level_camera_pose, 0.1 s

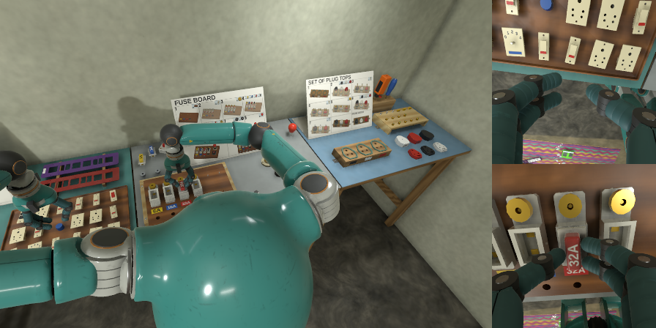R -202 772 622, 2 100 -3, 94 -1 33, 16, tips 0 -17 145, 12 15 146, -12 16 146. L -518 684 393, 0 100 0, 90 0 43, 25, tips 0 22 145, 12 -21 146, -12 -21 146. Base. Camera 856, 4 72 69, 100 -6 0
R449693406502600497594499533016t500500500i500500500m500500500 L370671348500600500590500543025t500500500i500500500m500500500 B500500500

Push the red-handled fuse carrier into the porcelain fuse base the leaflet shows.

R453687406502600497595499530021t500497500i500502500m500502500
